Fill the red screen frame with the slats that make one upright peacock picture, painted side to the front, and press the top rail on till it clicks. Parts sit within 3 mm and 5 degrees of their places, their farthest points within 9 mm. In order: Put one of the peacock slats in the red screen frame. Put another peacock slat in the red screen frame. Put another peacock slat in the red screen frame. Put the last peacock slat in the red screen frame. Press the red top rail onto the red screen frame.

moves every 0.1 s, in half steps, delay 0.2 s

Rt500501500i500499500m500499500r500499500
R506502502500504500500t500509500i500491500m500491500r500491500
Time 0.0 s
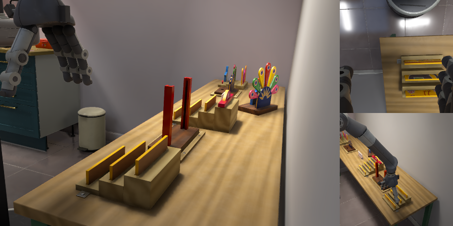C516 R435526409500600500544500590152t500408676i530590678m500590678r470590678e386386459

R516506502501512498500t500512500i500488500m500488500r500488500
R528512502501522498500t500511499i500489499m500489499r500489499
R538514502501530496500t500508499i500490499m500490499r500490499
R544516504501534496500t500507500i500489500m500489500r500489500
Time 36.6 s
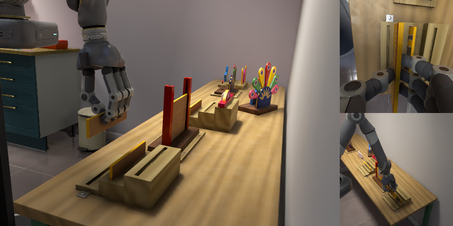C516 R462546431517598493592482465002t500487676i530512678m500512678r470512678e430393476

R529414538
R544432558503500502500
R557456575
R564478582503500502500
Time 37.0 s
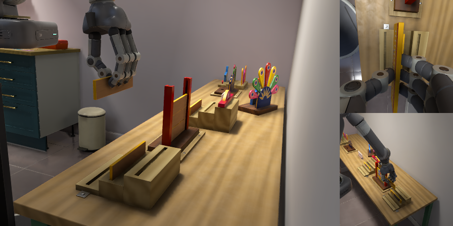C516 R466525438517598494592482465002t500486676i530512678m500512678r470512678e417383491

R566492586
R568498587504498501500
R567500589
R566500586506500499500
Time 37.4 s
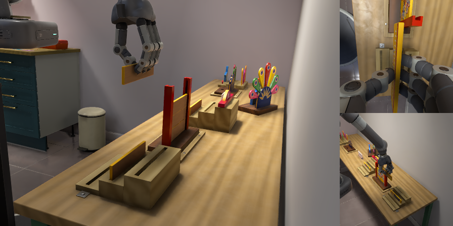C516 R481521456515599496592484464002t500487676i530512678m500512678r470512678e415382502

R566500586
R565500585503500500500
R562500586504498501500e522526545
R561502583506498499500
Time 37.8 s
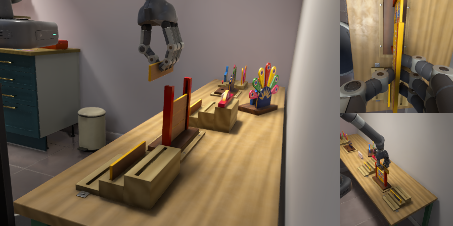C516 R495521476515599499592486464002t500486676i530512678m500512678r470512678e420386511

R548510564
R531518539
R514516518
R504506505
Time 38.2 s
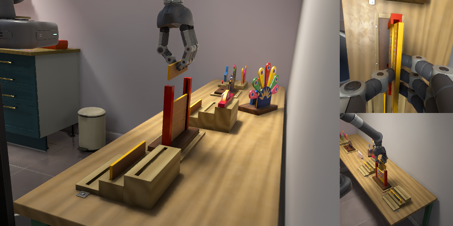C516 R507522492515599501593487465002t500487676i530512678m500512678r470512678e425392520

hold
hold
R498514499501500496500
R496530499499502494500
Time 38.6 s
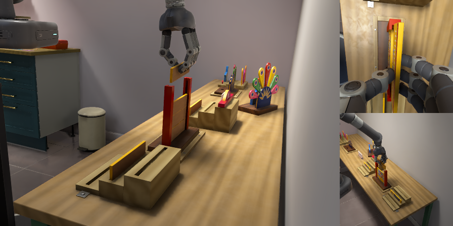C516 R508524494515599502592486464002t500487676i530512678m500512678r470512678e426394522

R495526497
R497518498496500499500
R500518500493500503500
R502524501492500504500
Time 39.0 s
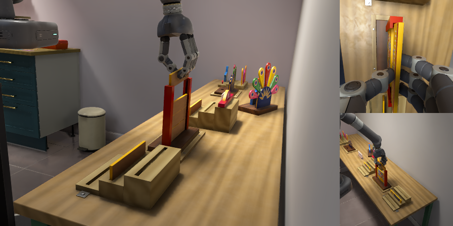C516 R508529493518598501592484464002t500486676i530512678m500512678r470512678e428395521

R500532503493500503500
R500538503494500501500
R499536502
R500532500
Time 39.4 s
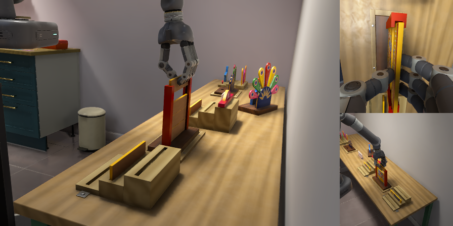C516 R508535494516599496592484465002t500486676i530512678m500512678r470512678e431399525

R500522500
R500512500
R500504500
hold
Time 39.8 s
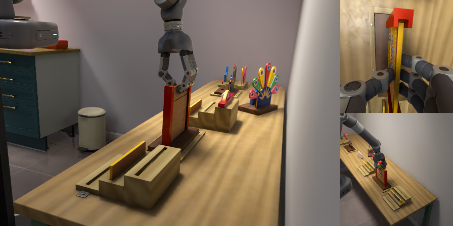C516 R508542494515599495592484465002t500486676i530512678m500512678r470512678e434402526

hold
R500500500t500512495i500494498m500493497r500494498
R500502500t500501500i500499500m500499500r500499500
Rt500498500i500501500m500501500r500501500
R500502500499500502500t500497500i500503500m500503500r500503500
R500500500t500497500i500504500m500504500r500504500
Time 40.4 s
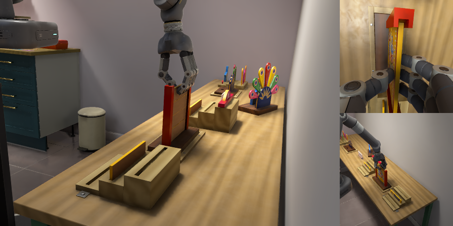C516 R508542494516599495592484465004t500485676i530513678m500513679r470513678e435403526

R500492500500500500500t500492500i500508500m500509500r500508500
R498476499t500488499i500512500m500512499r500512500
R502460501i500509500
R511440513500500503500i500506500e472484515
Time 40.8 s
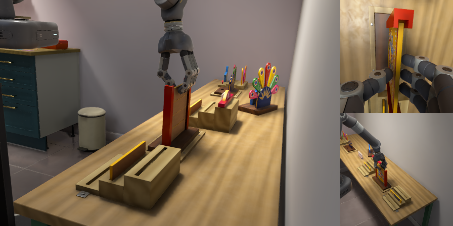C516 R508541494515599494592484465015t500480676i530519678m500519679r470518678e435403527

R524430529t500497500e475490521
R545450551500500503500e494510530
R563480570
R571498580
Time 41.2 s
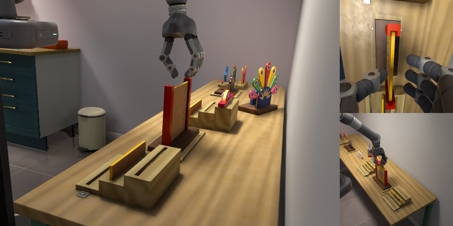C516 R512527498514599495592485465031t500472676i530526678m500526678r470526678e429399529

R571502583
R569500579
R570500577
R569500579
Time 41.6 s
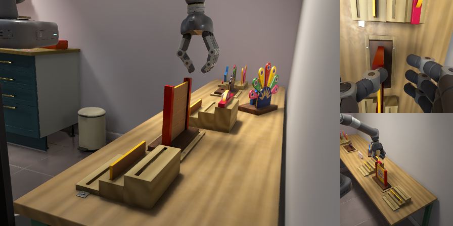C516 R527526516513599495593486465032t500472676i530526678m500527678r470527678e434408537

R569502579
R569504579
R569510579
R567524575
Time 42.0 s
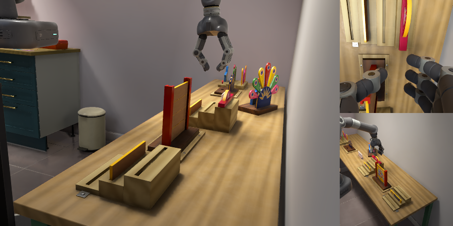C516 R543527533513599494593486465032t500472676i530526678m500527678r470527678e441421542

R563536567
R551554556
R539570542
R524566525
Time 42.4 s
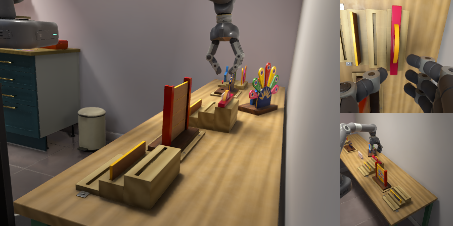C516 R557533550512599494593486465032t500472676i530526678m500527678r470527678e451440542

R511550508
R504524501
hold
R500500500
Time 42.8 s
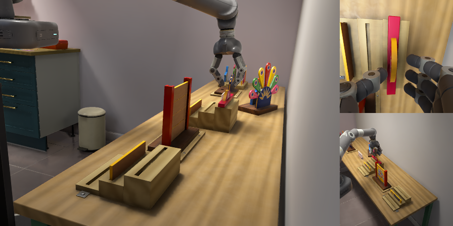C516 R561546554513599494593486465032t500472676i530526678m500527678r470527678e458456539

R500500500
R500500500t500503500i500497500m500497500r500497500
R501510498t500505500i500495500m500496500r500495500
R501524498i500495500m500496500
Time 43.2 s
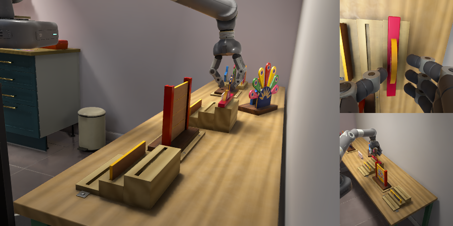C516 R561546554513599495593486465032t500472676i530526678m500527678r470527678e458456539

R501536498t500505500i500495500m500496500r500495500
R500540500t500505500i500495500m500496500r500495500
R498536499i500495500m500496500r500495500
R500526500t500505500i500495500m500496500r500495500
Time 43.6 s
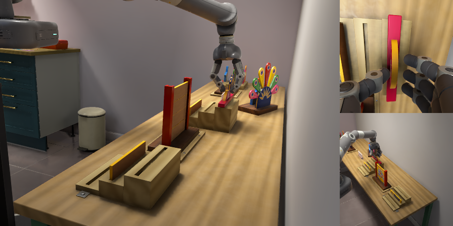C516 R561552554513599495593486465022t500477676i530521678m500522678r470521678e458459539

R500516500t500504500i500495500m500496500r500495500
Rt500505500i500495500m500496500r500495500
Rt500505500i500495500m500496500r500495500
Rt500499500i500499500m500496500r500499500
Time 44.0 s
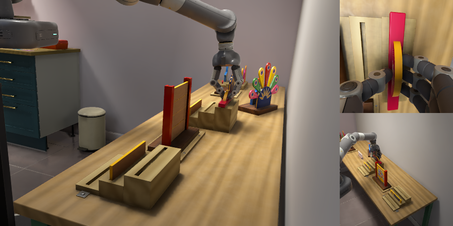C516 R561557554513599495593486465013t500481676i530515678m500517678r470515678e459463538

Ri500500499m500496500
Rm500495500
Rt500509497i500495498m500498499r500495498
Rt500518493i500490497m500495497r500491497
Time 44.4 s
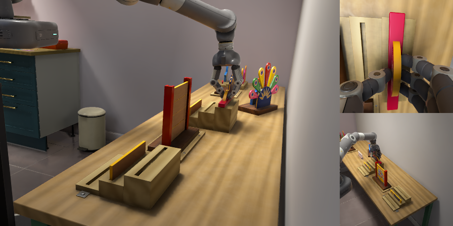C516 R561557554513599495593486465010t500480676i530514678m500514678r470514678e459462538

Rt500526488i500486495m500491495r500487495
Rt500524489
R500496500m500490496
R500482500t500522490
R500464500
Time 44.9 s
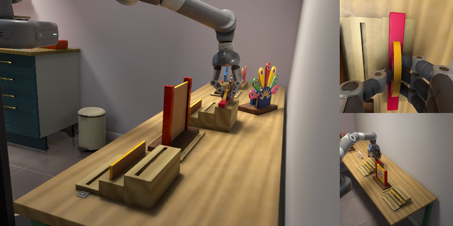C516 R561557554513599495593486465007t500483676i530513678m500513677r470513678e459462538

R498438499e492470511
R497420498e491458509
R495406497e490444503
R491400489e483436503
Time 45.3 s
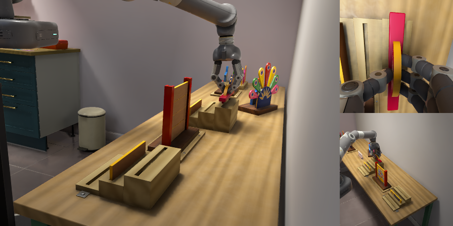C516 R561549554513599495592486465007t500483676i530513678m500513677r470513678e458458540

R478404472
R464416457
R450440442
R438462429
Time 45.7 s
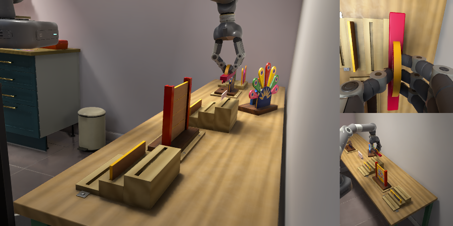C516 R559528551514599495592485465007t500483676i530513678m500513677r470513678e453442541

R431482424
R431494421
R432500420e461444492
R432500420
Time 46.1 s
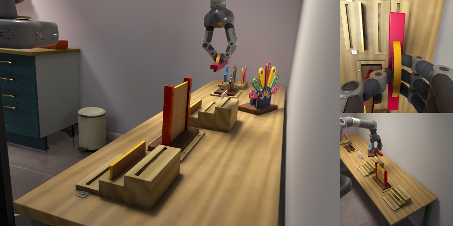C516 R546519537514599496592485465007t500483676i530513678m500513677r470513678e442421542

R431500421
R431500421
R432500420
R432498420
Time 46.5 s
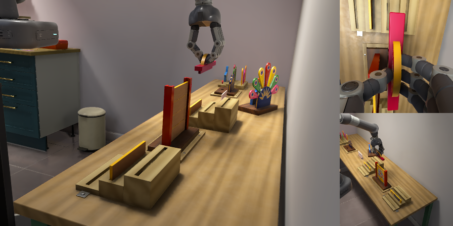C516 R531519519514599496592485465007t500483676i530513678m500513677r470513678e433408538

R434500424
R439504430499500502500
R457516450
R475524473e503500495
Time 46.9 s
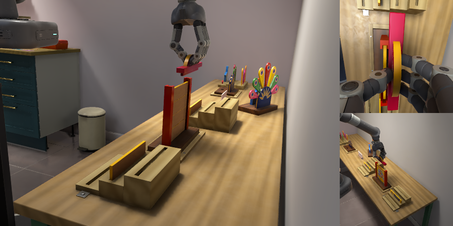C516 R515519501514599495592485465007t500483676i530513678m500513677r470513678e426397530

R489518487e507506505
hold
hold
hold
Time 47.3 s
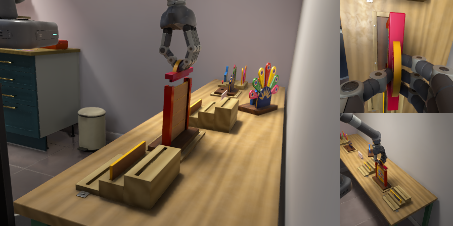C516 R509523494513599495593486465007t500483676i530513678m500513677r470513678e426396527

R502500501
R500504503
R499508502500500503500
R498510499
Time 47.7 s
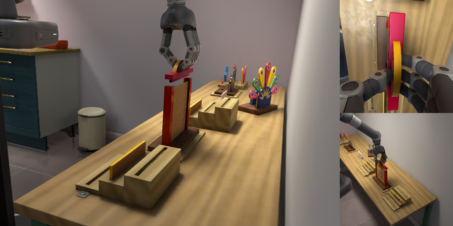C516 R509523494513599495593486465007t500483676i530513678m500513677r470513678e426396527

R501510498
R500510500
R500510500
R498510499t500521490i500486494
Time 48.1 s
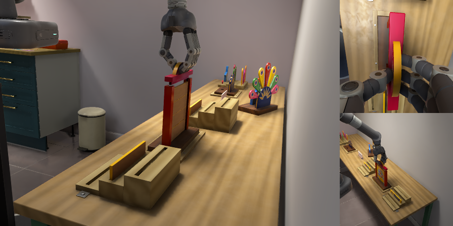C516 R509525494512599495593487465007t500483676i530513678m500513677r470513678e427397528

R498508499
R498508499
R500512497
R501512498
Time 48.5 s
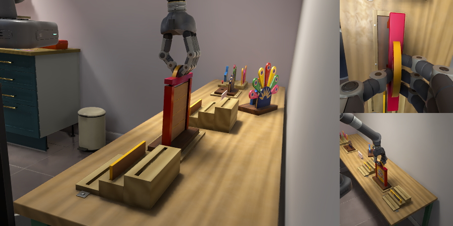C516 R509527494512599495593487465007t500483676i530513678m500513677r470513678e428398528

R500514500
R500518500500500500500
R500520500t500522490i500488496
R501526498
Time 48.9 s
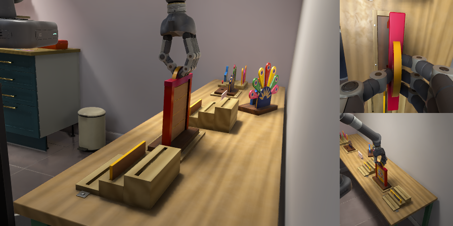C516 R509528494512599495593487465006t500484675i530513678m500513677r470513678e429398528

R501528498
R501530498
hold
hold
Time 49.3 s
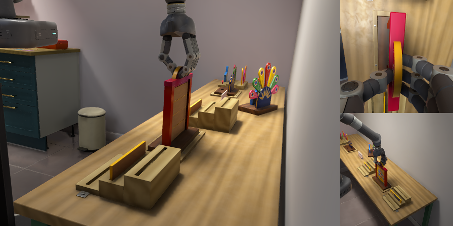C516 R508528494512599496593487465006t500485674i530514678m500514678r470514678e430398527

R501520498
R501510498
R501504498
R501498498
R501496498
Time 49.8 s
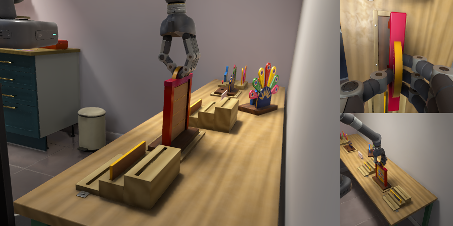C516 R508528494512599496593487465006t500485674i530514679m500514678r470514678e429398527

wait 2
R500498500t500511496i500493498m500494498r500493498
R500500500t500500499i500499500m500499500r500499500
Rt500498500i500501500m500501500r500501500
Rt500497500i500503500m500503500r500503500
R500498500t500497499i500504499m500504499r500504499
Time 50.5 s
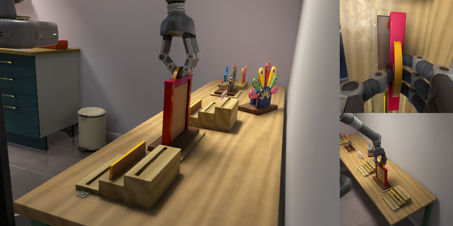C516 R508528494512599495593487465008t500483675i530515679m500515678r470515679e429398527

R500494500t500492500i500510499m500508499r500509499
R500484500t500483500i500517499m500515500r500516499
R500472500t500485501m500514501
R499452502
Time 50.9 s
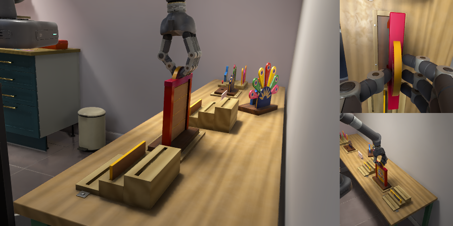C516 R508527494512599495593487465019t500478675i530521678m500520677r470521678e428398527

R494436501
R480436508i500501500m500502500
R461446514e444468499
R446462521
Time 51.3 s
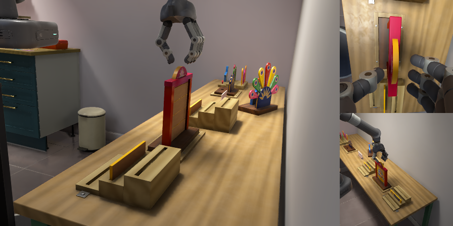C516 R508515494513599495593486465043t500466675i530533678m500532678r470533678e423393526

R439476523
R447486519
R464490513
R483496507
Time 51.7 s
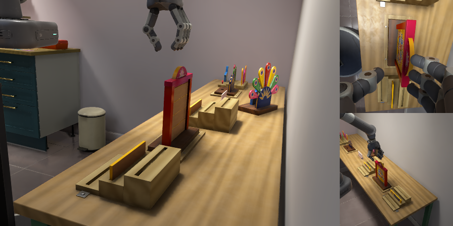C516 R496508499513599495593486465044t500465675i530533678m500533678r470533678e409385524

hold
hold
hold
hold
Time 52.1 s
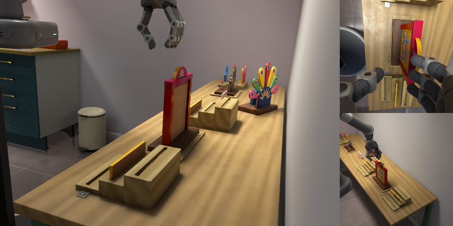C516 R492507500512599495593487465045t500465675i530533678m500533678r470533678e404383523

hold
hold
hold
hold
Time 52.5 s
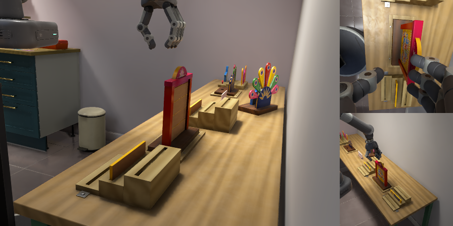C516 R492507500512599495593487465045t500465675i530533678m500533678r470533678e404383523

hold
hold
hold
hold
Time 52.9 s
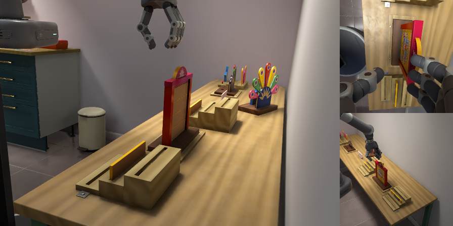C516 R492507500512599495593487465045t500465675i530533678m500533678r470533678e404383523

done
